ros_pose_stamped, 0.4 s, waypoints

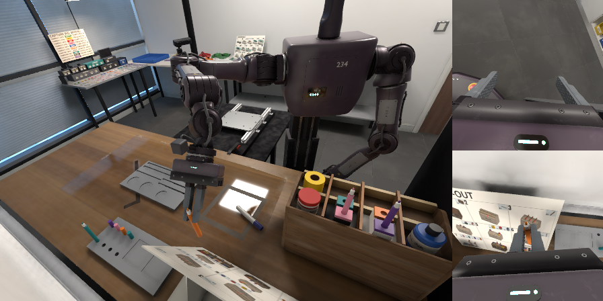R 637 -411 1195, 67 -14 -72, -20 -98 1, 11. L 18 271 615, -20 66 -72, 71 60 36, 110. Base. Camera 906 -270 1576, -79 -13 -60, -9 99 -10
right_pose: {position: {x: 0.6375, y: -0.4105, z: 1.1950}, orientation: {x: 0.924, y: -0.094, z: 0.369, w: 0.041}}
right_gripper: {position: 0.0106}
left_pose: {position: {x: 0.0176, y: 0.2706, z: 0.6145}, orientation: {x: -0.333, y: -0.866, z: -0.295, w: 0.230}}
left_gripper: {position: 0.1100}
base: {forward: 0.0000, left: 0.0000, turn_left: 0.000}

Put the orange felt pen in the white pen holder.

right_pose: {position: {x: 0.6351, y: -0.2584, z: 1.2201}, orientation: {x: 0.928, y: -0.018, z: 0.373, w: 0.006}}
right_gripper: {position: 0.0000}
left_pose: {position: {x: 0.0177, y: 0.2705, z: 0.6147}, orientation: {x: -0.333, y: -0.866, z: -0.295, w: 0.230}}
base: {forward: 0.0001, left: -0.0001, turn_left: 0.000}
